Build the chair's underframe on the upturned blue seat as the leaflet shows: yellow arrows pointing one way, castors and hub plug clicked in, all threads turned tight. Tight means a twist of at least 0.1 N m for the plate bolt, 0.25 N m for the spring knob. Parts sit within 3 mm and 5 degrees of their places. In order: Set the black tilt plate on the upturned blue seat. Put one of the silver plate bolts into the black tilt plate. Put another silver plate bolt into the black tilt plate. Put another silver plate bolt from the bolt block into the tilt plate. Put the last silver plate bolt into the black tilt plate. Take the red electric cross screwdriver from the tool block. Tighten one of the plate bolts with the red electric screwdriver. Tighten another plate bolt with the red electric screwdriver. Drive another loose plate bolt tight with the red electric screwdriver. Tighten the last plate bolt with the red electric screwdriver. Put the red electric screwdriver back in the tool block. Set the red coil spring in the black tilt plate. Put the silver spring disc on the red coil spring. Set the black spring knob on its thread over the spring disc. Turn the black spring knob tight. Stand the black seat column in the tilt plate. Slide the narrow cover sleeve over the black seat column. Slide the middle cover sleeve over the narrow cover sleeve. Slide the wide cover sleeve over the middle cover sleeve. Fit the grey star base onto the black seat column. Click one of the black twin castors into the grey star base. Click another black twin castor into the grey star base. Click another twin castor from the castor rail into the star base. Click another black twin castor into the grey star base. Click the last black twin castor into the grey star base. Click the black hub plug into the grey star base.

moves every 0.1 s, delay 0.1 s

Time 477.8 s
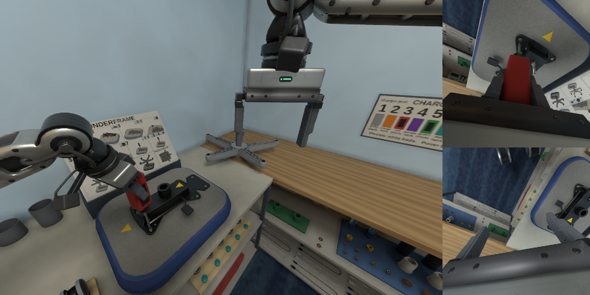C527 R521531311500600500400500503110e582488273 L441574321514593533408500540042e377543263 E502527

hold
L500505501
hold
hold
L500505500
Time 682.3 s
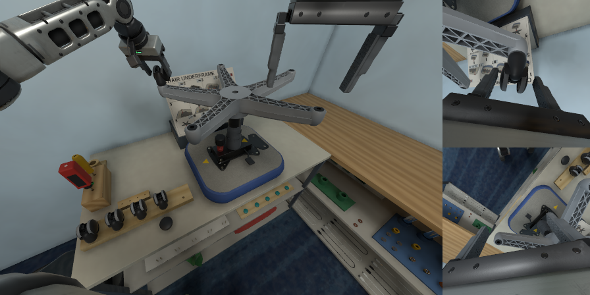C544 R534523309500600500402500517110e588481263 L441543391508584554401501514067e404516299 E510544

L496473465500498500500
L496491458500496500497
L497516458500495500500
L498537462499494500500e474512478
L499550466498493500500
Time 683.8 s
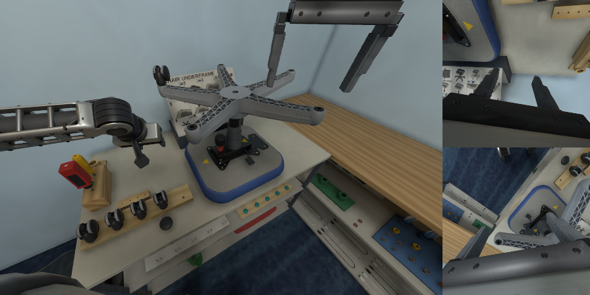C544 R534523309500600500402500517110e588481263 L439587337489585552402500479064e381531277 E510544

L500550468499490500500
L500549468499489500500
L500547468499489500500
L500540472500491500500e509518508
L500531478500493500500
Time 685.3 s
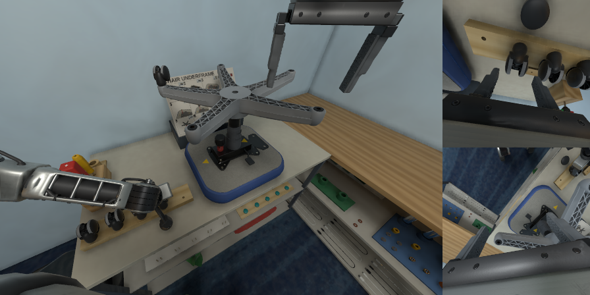C544 R534523309500600500402500517110e588481264 L439626314476585547412500453064e388549282 E510544

L495525511
L496517507e505504504
L498508503
hold
hold
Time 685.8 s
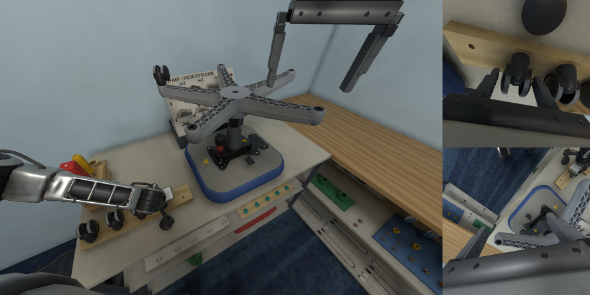C544 R534522309500600500402500517110e588481263 L436639319476585547412500453064e390552284 E510544

L500500500500500501460
L500500500500500501460
L500500500500500500460
L500500499500500500490
L500500499500500500490
L500500500500500500490
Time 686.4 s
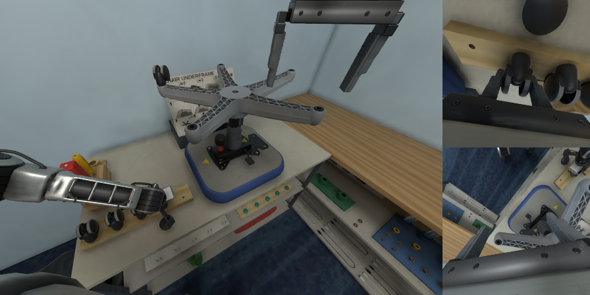C544 R534522309500600500402500517110e588481263 L436639319475585547412500453048e391552284 E510544

hold
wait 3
L500488500
L500473500
L501458501
L502448503
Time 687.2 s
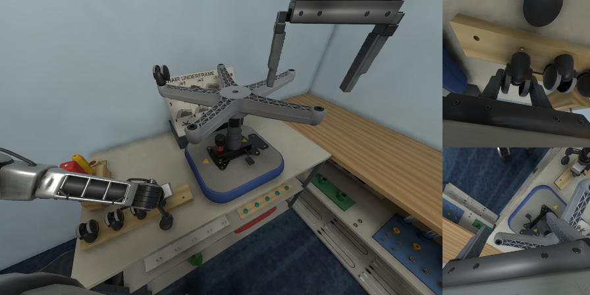C544 R534522309500600500402500517110e588481263 L436631319475585547411500453048e389550283 E510544

L503442505e490475496
L505440506500501500500e492475497
L507439506e495477499
L508439506501501500500e498479501
L510439506501501500500e500480504
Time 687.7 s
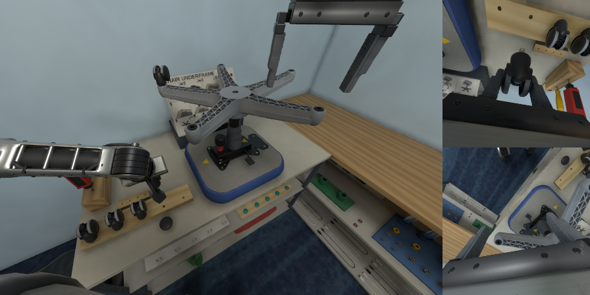C544 R534523309500600500402500517110e588481264 L439600322476585547411500454048e384538281 E510544

L511440505500501501500e505480509
R500500500 L513440504500502501500e507479512
L515440504e510477513
L516441504500502500500
L517441503500503500500
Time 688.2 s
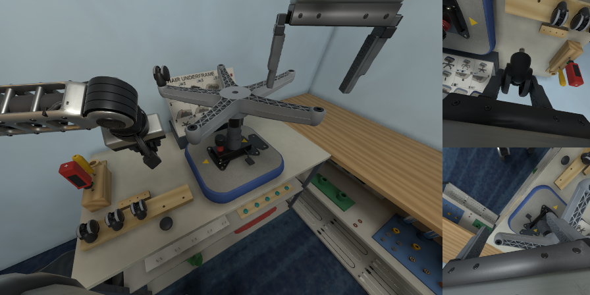C544 R534523309500600500402500518110e588481264 L445570324477584548410500457048e386526285 E510544

L519441502501503500500e517462511
L521442501501503500500e520450506
L523442501501503501500e521443499
L525443500500503500500e523443493
L529445499501503500500e526442487
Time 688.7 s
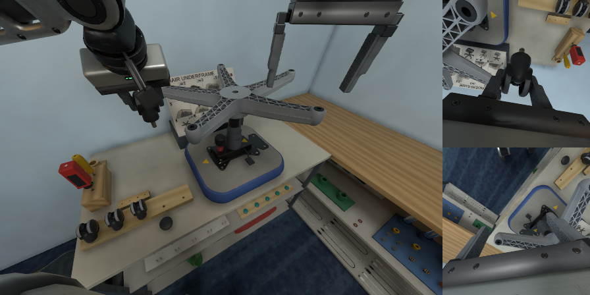C544 R534523309500600500402500517110e588481263 L457536325479584550407500463048e396504289 E510544

L533449498501503500500e530448487
L540462496501504500500e535462495
L544480494501505500500e537477504
L535508495501504500500e526492509
L520530497501503500500
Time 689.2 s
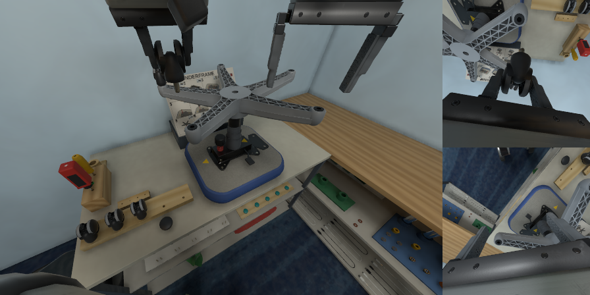C544 R534523309500600500402500517110e588481264 L477517323483583553405500469048e413481286 E510544

L508534499501503500500
L503526499
L501516499500501499500
L500509500
L500504500500501500500
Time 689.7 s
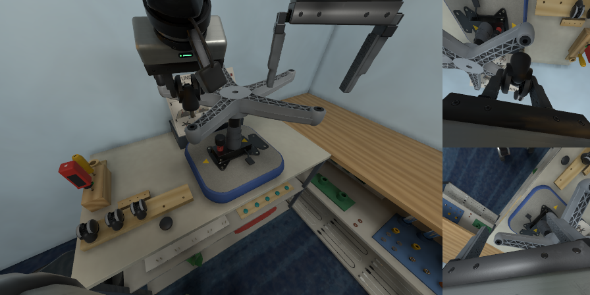C544 R534523309500600500402500517110e588481263 L480530322485583554404500472048e417484291 E510544

hold
L500499500
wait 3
L499501500
L499503500499500499500
L498505500
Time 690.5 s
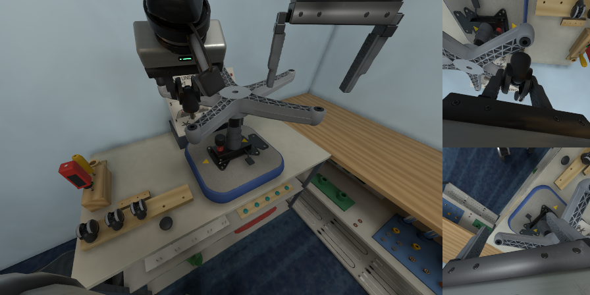C544 R534523309500600500402500517110e588481263 L480531322485583554404500473048e416484291 E510544

L498505501499500499500
L498505501500500499500
L498505500500500498500
L498505500
L498505500499500499500
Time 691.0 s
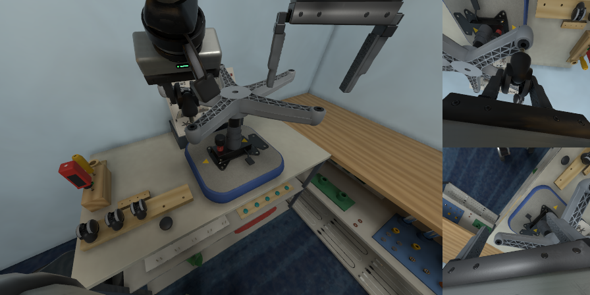C544 R534523309500600500402500517110e588481263 L479534323487584553404503473048e414486291 E510544

L499506500499500499500
L500506500
L500505500
L500505500
L500505500
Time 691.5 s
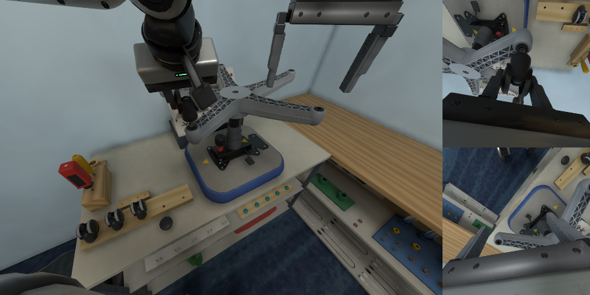C544 R534523309500600500402500517110e588481263 L479537323489584552404504473048e413488292 E510544

L500505500
L501506500
L501506500
L500505500
L500505499e500498499
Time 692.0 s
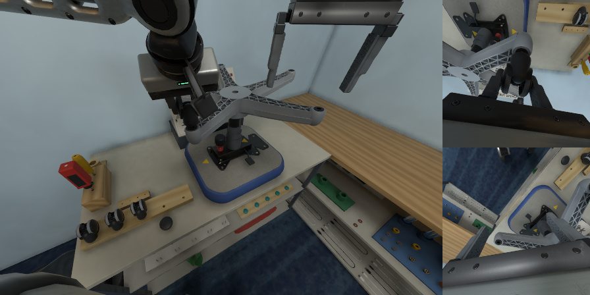C544 R534523309500600500402500517110e588481263 L479540323489584552404504473048e413489293 E510544

L499505498
L499504497501500499500
L498504497502500499500
L498503496
L498503496501500500500
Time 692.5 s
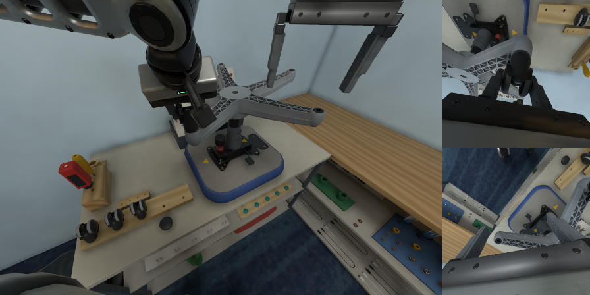C544 R534523309500600500402500517110e588481263 L479543322490584554404505473048e412489293 E510544

L498504496501500499500
L498504496501500499500
L498505496
L499507497500500500500
L499509498
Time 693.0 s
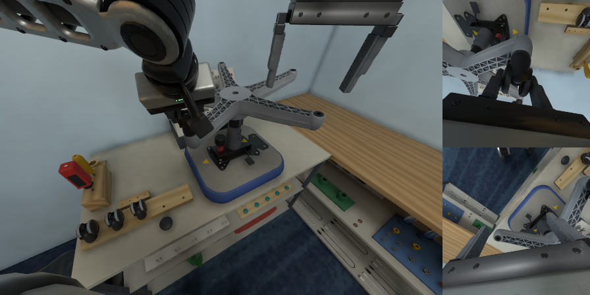C544 R534523309500600500402500517110e588481263 L478544320491582556404507473048e412490293 E510544

L499510499
L499511500
L499512501
L499514501
L499516501
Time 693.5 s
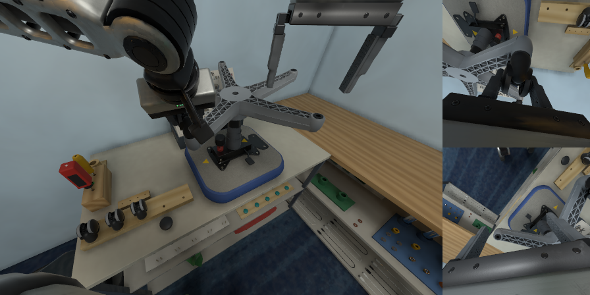C543 R534523309500600500402500517110e588481264 L478546320490581557404507474048e412490294 E510544

L500501502499500500500
L499500502
hold
hold
hold
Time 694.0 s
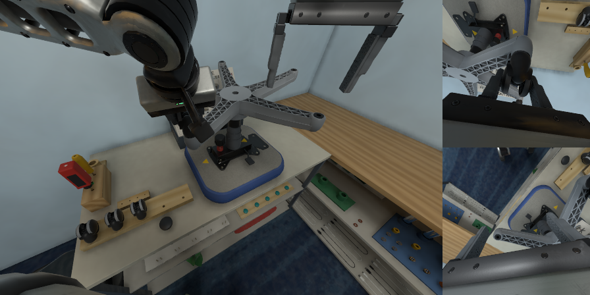C544 R534523309500600500402500518110e588481263 L478545320490582557404506474048e412490293 E510544

hold
L504497502497499502500
L507492506495500504500
L497493512495506504500
L483496517497513503500
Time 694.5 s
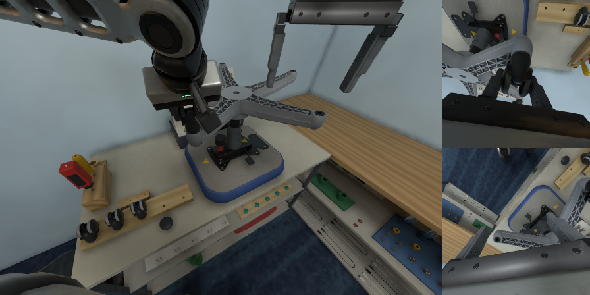C544 R534523309500600500402500517110e588481264 L480543321487583555404503473048e415489294 E510544

L472500521498517501500
L470501524498518500500
L471501527498519500500
L473501529498519500500e467523481
L475501531499519500500e474520483
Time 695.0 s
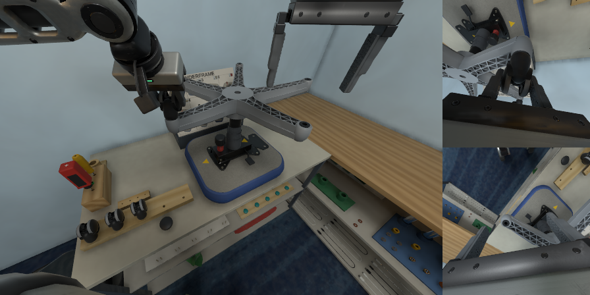C544 R534523309500600500402500517110e588481264 L465542335503583555400501505048e396500287 E510544

L477501532499519500500e481518487
L480501534499519501500
L482501535499519501500
L485501536499519501500
L487501537499519501500
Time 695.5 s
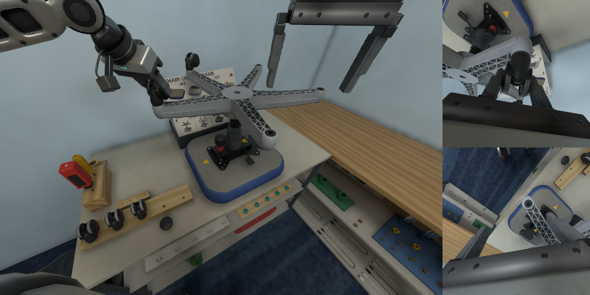C544 R534523309500600500402500517110e588481264 L453542353522583551407501538048e386509281 E510544

L490501538499519501500
L493501539499519501500
L496500539500519501500e522499523
L498500539500519501500e528498526
L501500538500518501500e535500531
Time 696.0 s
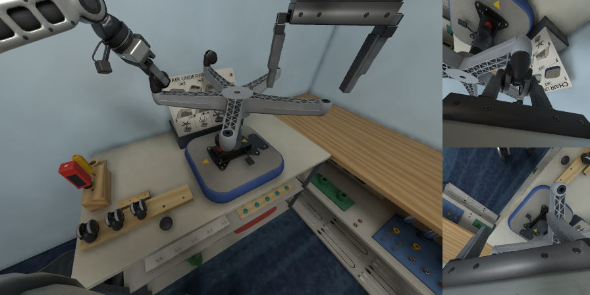C544 R534523309500600500402500517110e588481263 L449542372536584542423501564048e392511289 E510544

L504500536500517501500e541501531
L505500529500515501500
L505500522500512501500
L504500513500507501500
hold
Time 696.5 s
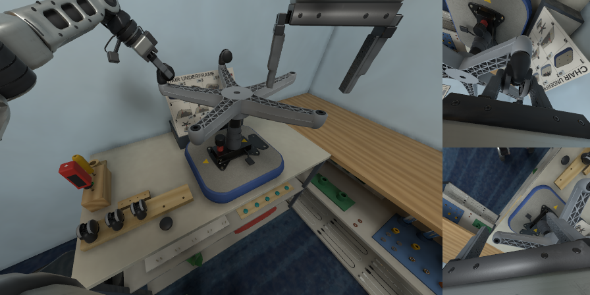C544 R534523309500600500402500517110e588481263 L450542390546583530445501583048e412512303 E510544

hold
hold
L501500500500501501519
L499499499
L494488496501501501500
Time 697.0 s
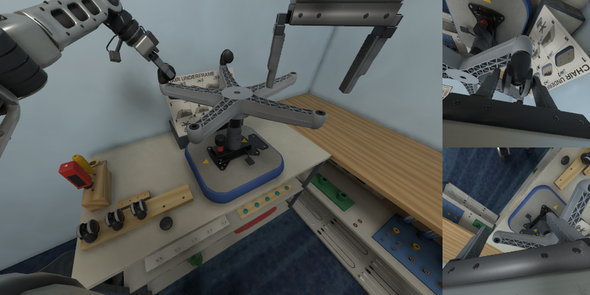C544 R534523309500600500402500517110e588481263 L450542390546584529446501584067e415512305 E510544

L486475491
L481463487
L477459485500499500500
L471464481500497500500
L466476476499495500497e470490478
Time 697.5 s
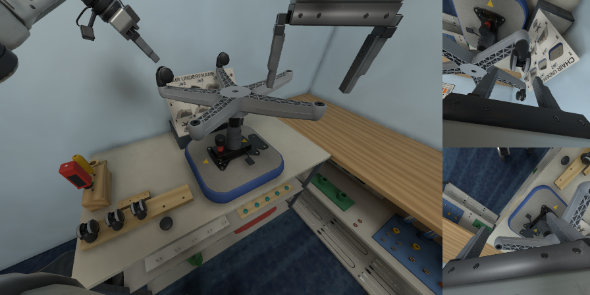C544 R534523309500600500402500517110e588481264 L441526384545584530445500584067e412507301 E510544

L469501474499494500500
L477525474500493500500
L483541474500492500500
L486547471499490500500
L490551469499488500500
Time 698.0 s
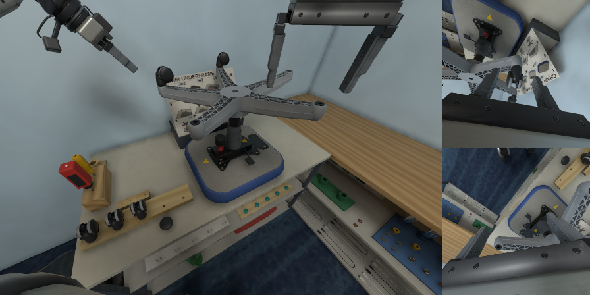C544 R534523309500600500402500517110e588481263 L427535371541584536434500575064e390511286 E510544

L492551468500487500500
L494552467500486500500
L495551467499484500500
L496550466499483500500
L497550465499482500500
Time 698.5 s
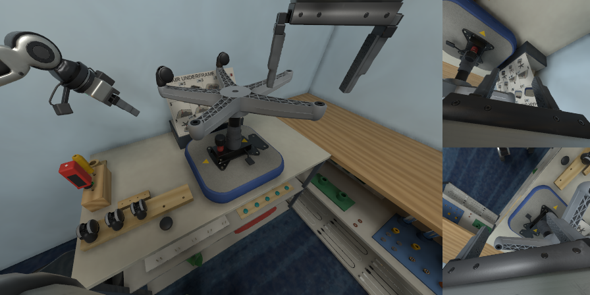C544 R534523309500600500402500517110e588481264 L423562353529584546416500554064e375524266 E510544

L497550465500481500500
L497549464499480500500
L498548463499479500500
L498548462500478500500
L498548461500477500500
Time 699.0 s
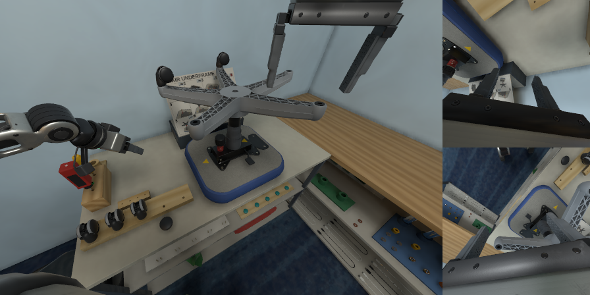C544 R534523309500600500402500517110e588481264 L422586336513585552403500524064e370530251 E510544

L499546461499476500500
L499545461499474500500
L500545460500473500500
L500540462501475500500
L500533468500478500500
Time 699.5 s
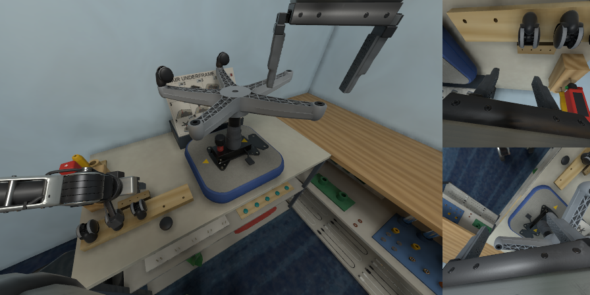C544 R534523309500600500402500517110e588481264 L421614312486585551403499475064e371532255 E510544

L500524476500483499500
L500514486500489499500
L500507493500495500500
L500502498500498500500
hold
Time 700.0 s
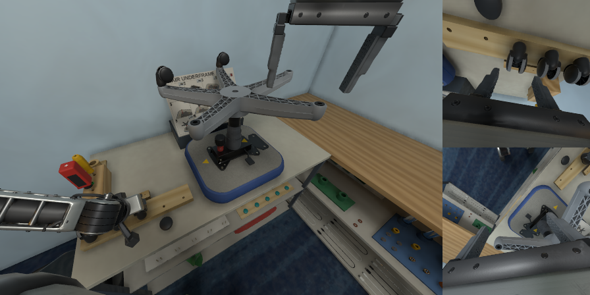C544 R534523309500600500402500517110e588481264 L421623303476585547411500454064e375537266 E510544

hold
hold
L498515507
L495529512500499500500
L494533514
L494528512
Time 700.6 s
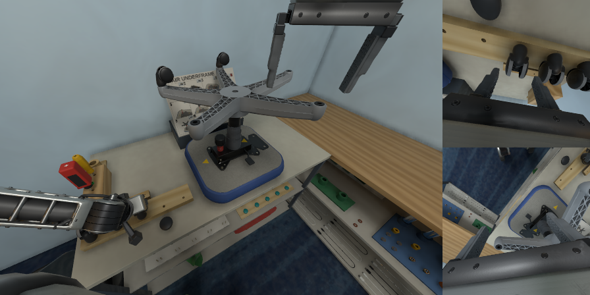C544 R534523309500600500402500517110e588481264 L420629305475585547412500453064e377539269 E510544

L495521509
L497514506
L498507503
hold
hold
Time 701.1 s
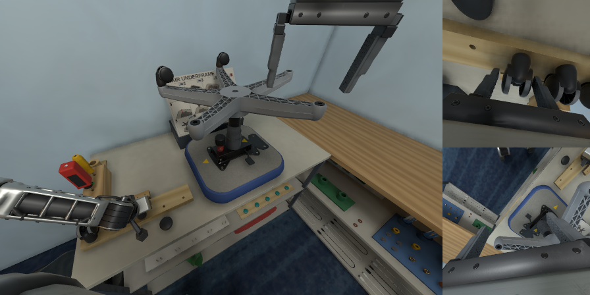C544 R534523309500600500402500517110e588481263 L418639310475585547412500453064e380543273 E510544

L500500499500500500460
L500500500500500500460
L500500500500500501460
L500500500500500500490
L500500500500500500490
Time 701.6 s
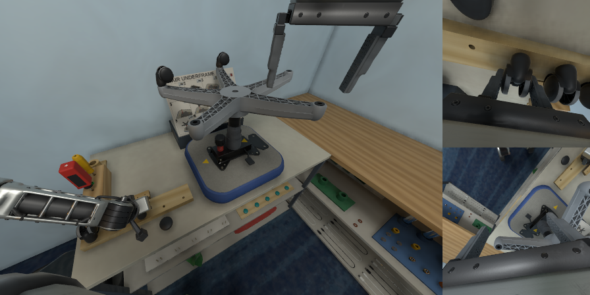C544 R534523309500600500402500517110e588481264 L418639310475585547412500453048e380543274 E510544

L500500500500500500490
hold
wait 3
L500488500
L501474502
L504460509500503500500
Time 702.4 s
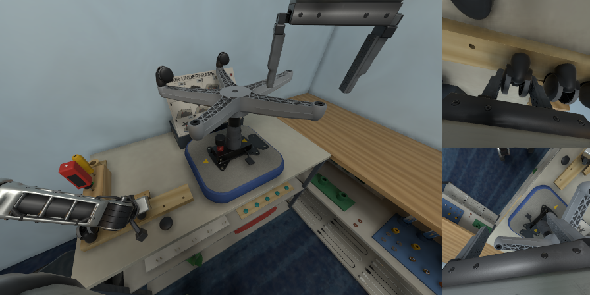C544 R534523309500600500402500517110e588481263 L418639310475585547412500453048e379543273 E510544

L507452517500505500500
L510447522500505500500
L513445524500505500500
L516444523500504500500
L519444521500503500500
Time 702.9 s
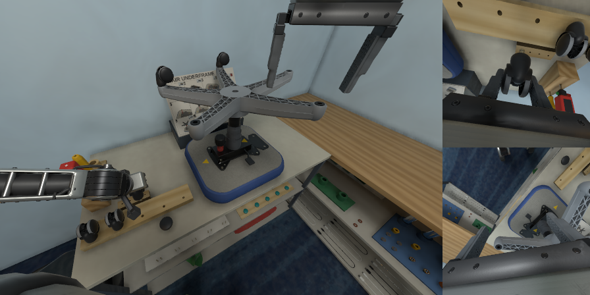C544 R534523309500600500402500517110e588481264 L422612318479585548408500460048e375534265 E510544

L521444518501503500500e505487515
L523444516501503500500e508485518
L524444513500503500500e512484521
L526444511e514483525
L528445509500502500500e519478527
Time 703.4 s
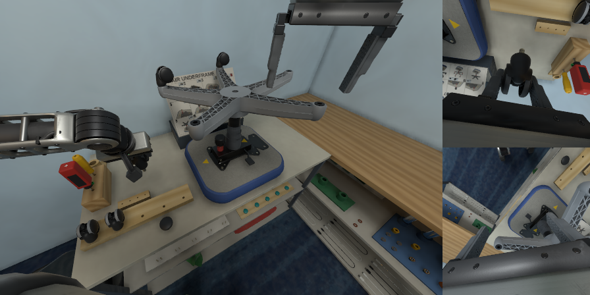C544 R534523309500600500402500517110e588481264 L434582328482585549406500465048e378527272 E510544

L530446507
L531446504500502500500
L533447502500502500500
L535448499501502500500
L538450496501502500500e533466520
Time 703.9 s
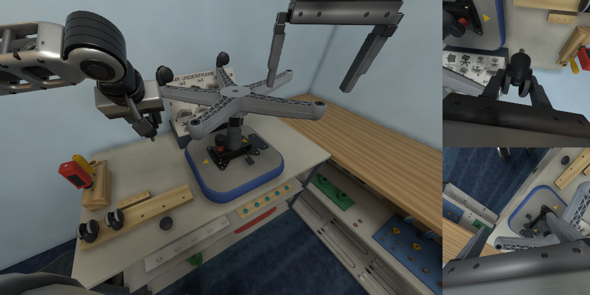C544 R534523309500600500402500517110e588481263 L450552331483585550405500468048e390514287 E510544

L540453493500502500500e536455512
L541457491e537450503
L541466488500501500500e536454498
L538478487500502500500e534466499
L529495489e525483502
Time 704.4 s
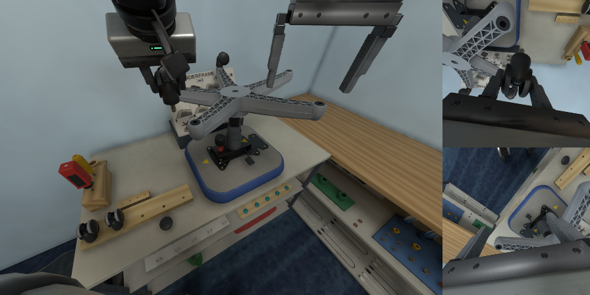C544 R534523309500600500402500517110e588481264 L471528326484585550404500471048e409491292 E510544

L518509492
L508511496
L503508499
hold
L500501500
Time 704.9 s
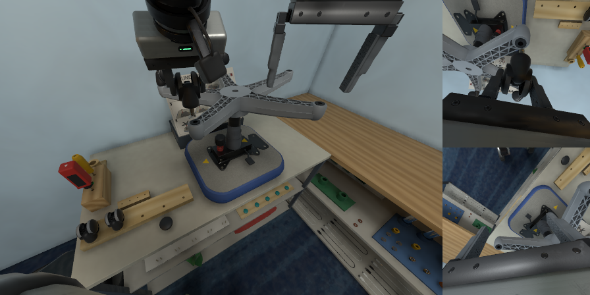C544 R534523309500600500402500517110e588481263 L481530323485585551404500472048e417487293 E510544

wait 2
L500501500
L500503501500500499500
L500505502499500498500
L499505503499500498500
L500505503499500498500
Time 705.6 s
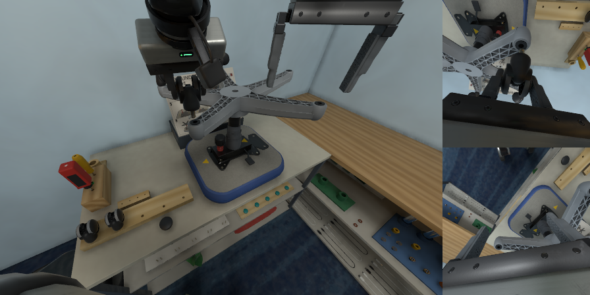C544 R534523309500600500402500517110e588481263 L481531323487585550404501472048e416488294 E510544

L500505502499500498500
L500505501
L500505500
L500506500
L501506500
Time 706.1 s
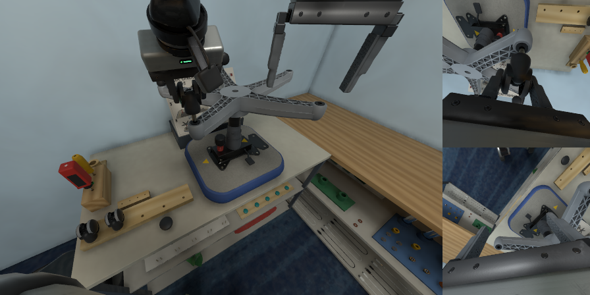C544 R534523309500600500402500517110e588481263 L481534324489586549404503472048e415490295 E510544

L501505499
L500505499
L500506499
L500506500
L500505500
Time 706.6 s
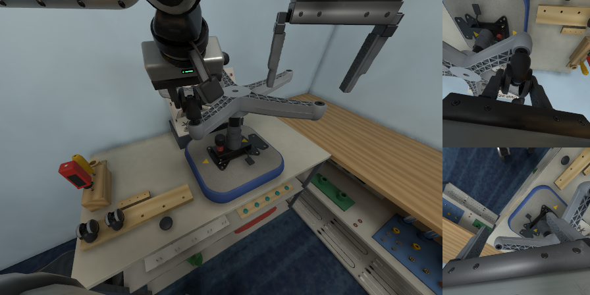C544 R534523309500600500402500517110e588481263 L481537324489586549404503472048e415492295 E510544

L500505499500500499500
L500504498
L499504497501500499500
L498504497
L498504496501500499500
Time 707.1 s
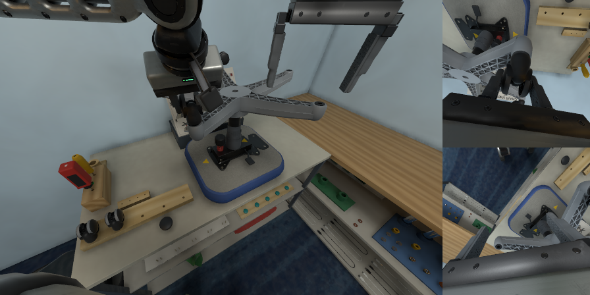C544 R534523309500600500402500517110e588481263 L481540323489586549404504472048e414493296 E510544

L498504497502500499500
L499504496
L498504496501500500500
L498504496502500500500
L498504496502500499500
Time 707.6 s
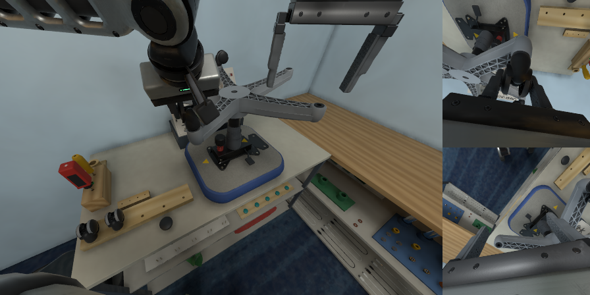C544 R534523309500600500402500517110e588481263 L480542322491585552404506473048e413494296 E510544

L498503496
L498504496501500499500
L498504496
L498504496501500500500
L499505497
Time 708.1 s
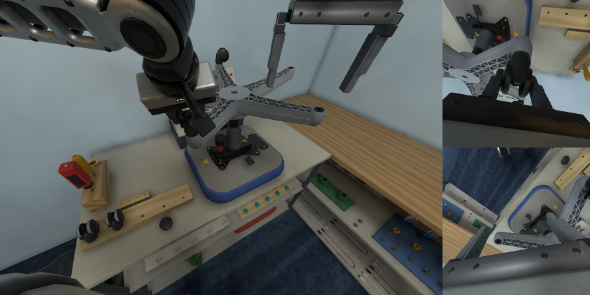C544 R534523309500600500402500517110e588481263 L479544320492583555404509473048e411494295 E510544

L500506498
L500507499
L500508500e500500500
L500510500
L500511500
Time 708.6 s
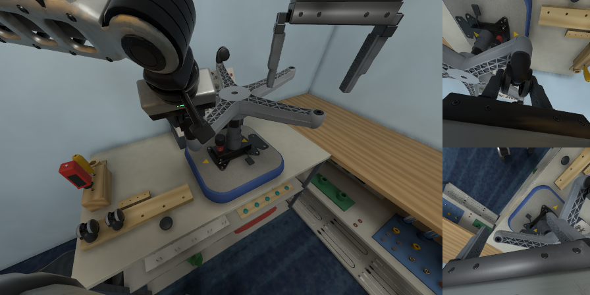C544 R534523309500600500402500517110e588481264 L479546319492583556404509473048e412494296 E510544

L501513501
L501515501
L501517502
L500500502498500500500
hold
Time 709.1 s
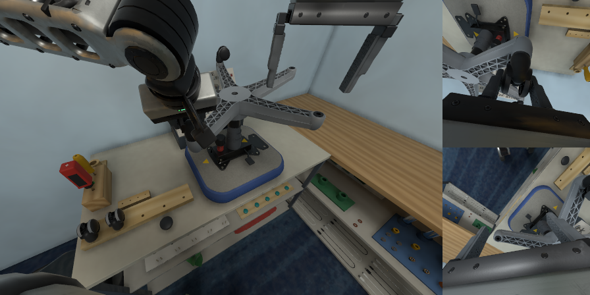C543 R534523309500600500402500517110e588481264 L479547319492582557404509473048e412494297 E510544

hold
hold
L500503500499500499500
hold
L502501501497500500500
L508495503495500504500
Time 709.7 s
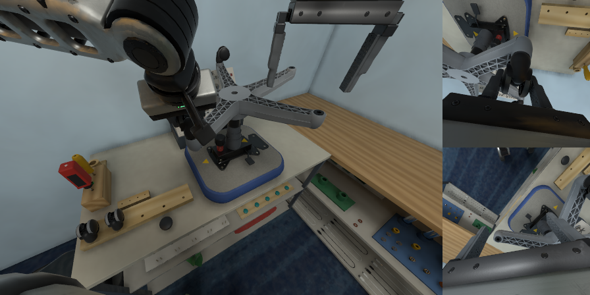C544 R534522309500600500402500517110e588481264 L479546319491582557404508473048e412494296 E510544

L508492506494502506500
L500493511496507505500
L486496515497513503500
L474499521498518501500
L470501525498520501500
